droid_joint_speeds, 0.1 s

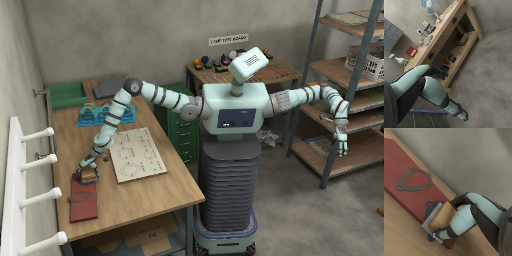R joints 11 123 -64 93 -114 23 -84, 274 -742 44, 0 0 -100, 21 -98 0, 59, tips 14 3 105, 17 75 105, 3 76 105. L joints -49 70 71 133 108 -77 38, 322 459 177, 0 0 -100, -100 0 0, 81, tips 13 10 103, 18 -89 104, 3 -89 105. Torso joints 168. Base. Camera 1547 -346 1126, -84 7 -54, 8 100 1

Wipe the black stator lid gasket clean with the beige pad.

[0.00, 0.00, 0.00, 0.00, 0.00, 0.00, 0.00, 0.45, 0.000, 0.000, 0.000, 0.000, 0.000, 0.000, 0.000, 0.000, 0.000, 0.00, 0.00, 0.00, 0.00, 0.00, 0.00, 0.00, 0.00, 0.000, 0.000, 0.000, 0.000, 0.000, 0.000, 0.000, 0.000, 0.000, 0.000, 0.000, 0.000, 0.00]
